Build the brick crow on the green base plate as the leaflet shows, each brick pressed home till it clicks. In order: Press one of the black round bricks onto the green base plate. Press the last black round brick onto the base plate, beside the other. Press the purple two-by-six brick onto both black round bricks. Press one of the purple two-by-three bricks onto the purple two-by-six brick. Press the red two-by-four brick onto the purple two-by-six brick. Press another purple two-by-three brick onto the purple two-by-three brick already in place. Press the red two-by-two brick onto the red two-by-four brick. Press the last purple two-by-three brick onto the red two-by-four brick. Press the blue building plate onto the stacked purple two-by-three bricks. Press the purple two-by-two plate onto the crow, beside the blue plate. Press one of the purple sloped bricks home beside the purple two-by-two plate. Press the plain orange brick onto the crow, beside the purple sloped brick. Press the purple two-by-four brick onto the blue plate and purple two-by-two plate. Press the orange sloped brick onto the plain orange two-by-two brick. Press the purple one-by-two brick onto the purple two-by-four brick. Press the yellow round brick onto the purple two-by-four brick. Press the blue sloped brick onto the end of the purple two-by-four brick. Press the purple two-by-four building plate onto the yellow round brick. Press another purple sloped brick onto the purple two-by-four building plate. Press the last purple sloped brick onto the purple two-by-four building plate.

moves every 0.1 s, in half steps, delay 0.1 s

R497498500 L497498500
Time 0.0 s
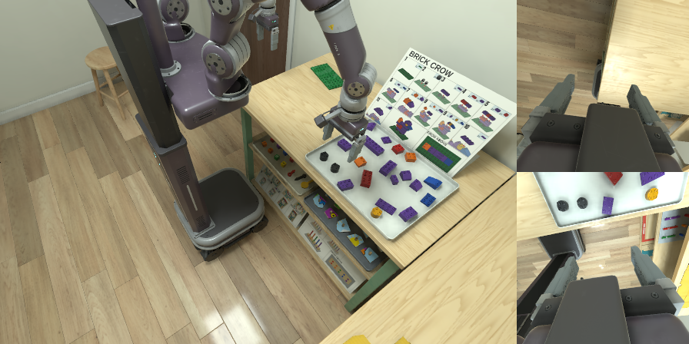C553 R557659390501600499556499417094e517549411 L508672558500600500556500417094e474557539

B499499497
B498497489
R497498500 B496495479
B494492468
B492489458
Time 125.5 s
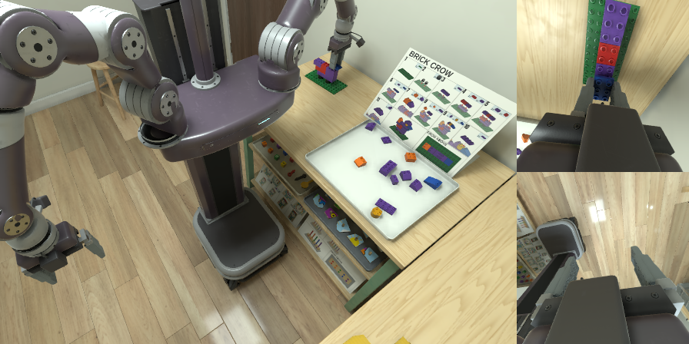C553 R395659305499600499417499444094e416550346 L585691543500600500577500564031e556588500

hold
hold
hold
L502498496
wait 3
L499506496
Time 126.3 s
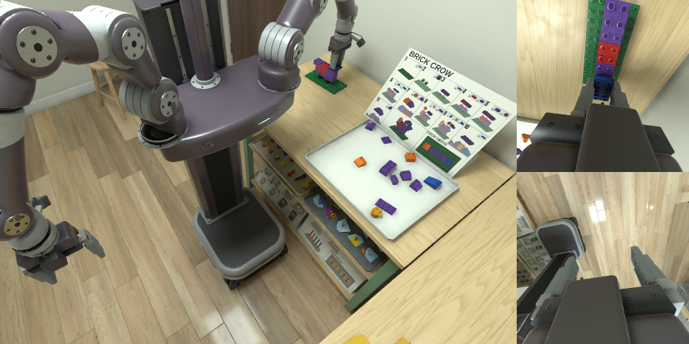C553 R395659305499600499417499444094e416550346 L586691543500600500577500564031e556588500

L499514496
L499514496
L499510498
hold
hold
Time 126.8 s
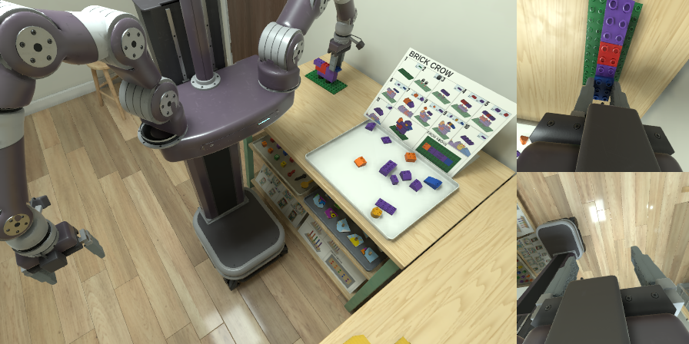C553 R395659305499600499417499444094e416550346 L586693543500600500577500564031e557590500

hold
L499498498
L499494498
L500494500
hold
L499504498
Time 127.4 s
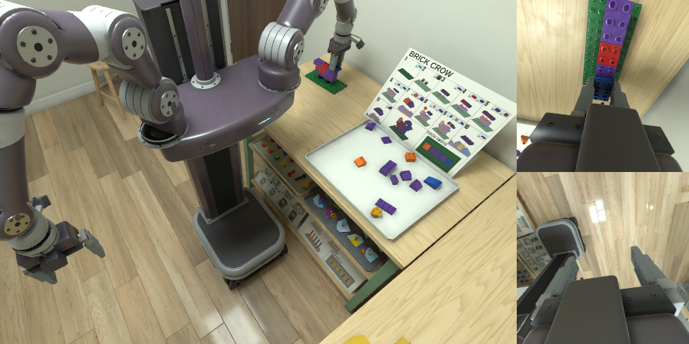C553 R395659305499600499417499444094e416550346 L585693543500600500577500564031e556589500

L499510498
L500514500
L500518500
hold
hold
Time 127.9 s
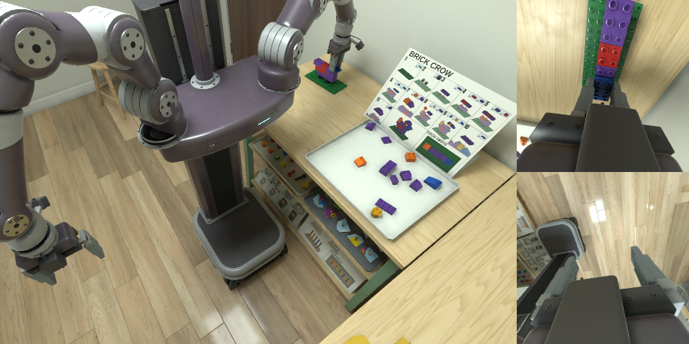C553 R395659305499600500417499444094e416550346 L585694543500600500577500564031e557591500

hold
L500506497
L500500497
hold
hold
hold
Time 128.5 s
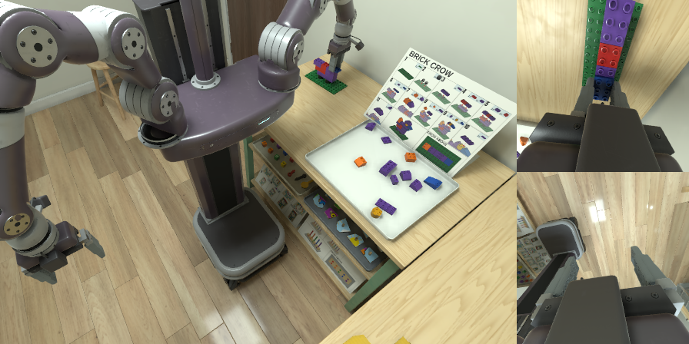C553 R395659305499600499417499444094e416550346 L585694543500600500577500564031e557590500

L499500498500502500512
hold
L500498500500500500500
hold
hold
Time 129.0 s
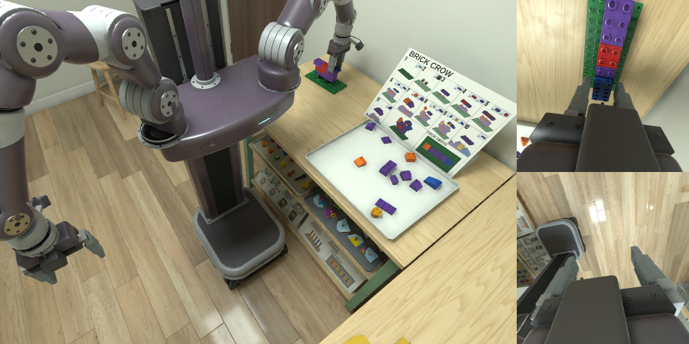C553 R395659305499600499417499444094e416550346 L585694543500600500578500563043e557591500

L500498497
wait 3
L502480493500504500500
L507462483500510500500
L519460457500526500500
L529470430500544500500
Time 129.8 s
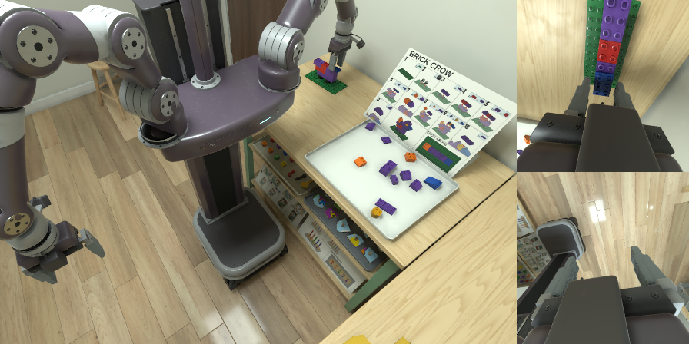C553 R395659305499600499417499444094e416550346 L586691542500600500580500561043e557587499

L538480412500556500500
L541484404498562501500
L541488401498564501500
L542488398497564500500
L542488398497564500500
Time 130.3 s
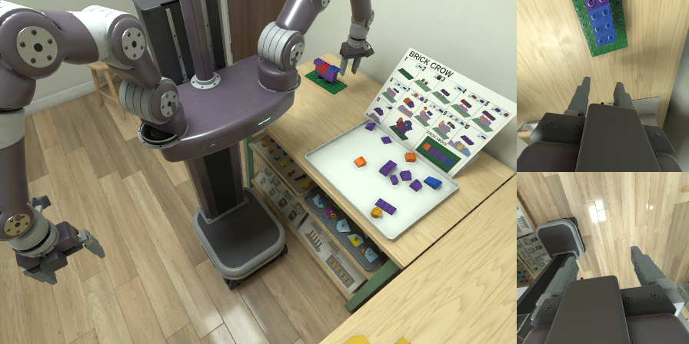C553 R395659305499600499417499444094e416550346 L595685519500600501599500516043e563576487

L543488400499564498500
L543490400499564498500
L543494400498564501500
L541510401498564501500
L541526404497562500500
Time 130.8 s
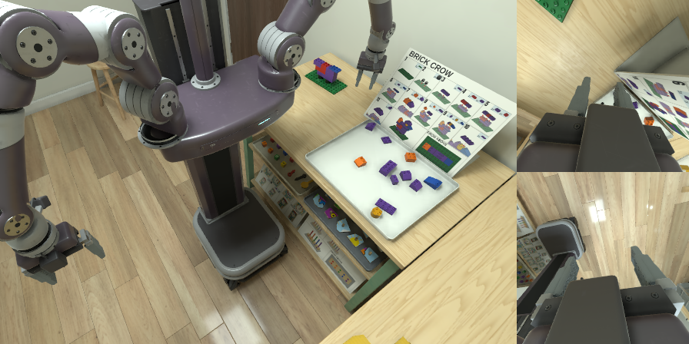C553 R395659305499600499417499444094e416550346 L606683493500600501591500459043e571570471

L539538408497560500500
L539542411499560498500
L539544408499558498500
L538546409499558498500
L538544412499558498500
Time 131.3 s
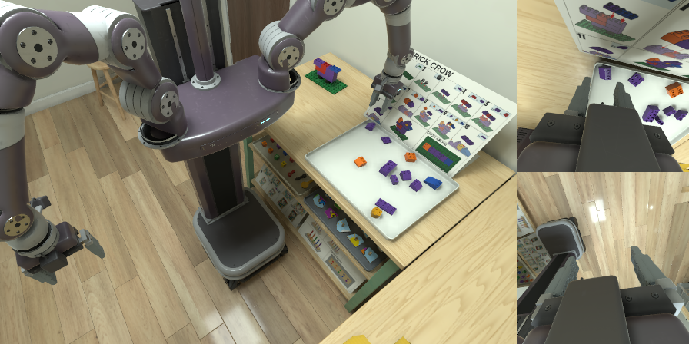C553 R395659305499600499417499444094e416550346 L617693468499600500556501417043e580577457

L536542419499554498500
L528538434499542498500
L519532452499530498500
L512518474499518498500
hold
